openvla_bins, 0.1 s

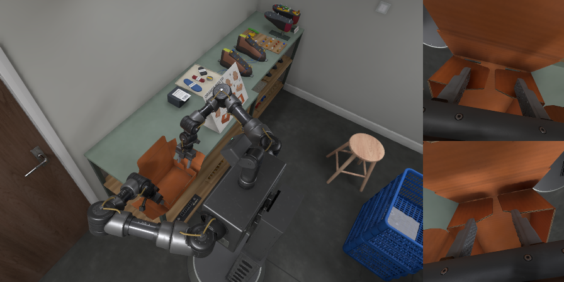R -161 131 1589, -18 74 65, 85 45 -28, 56. L -298 311 1471, 8 42 90, -84 -47 29, 71. Base. Camera 1443, 6 -60 -80

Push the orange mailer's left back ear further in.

128 129 128 128 129 129 126 128 128 128 128 128 128 165 128 128 128
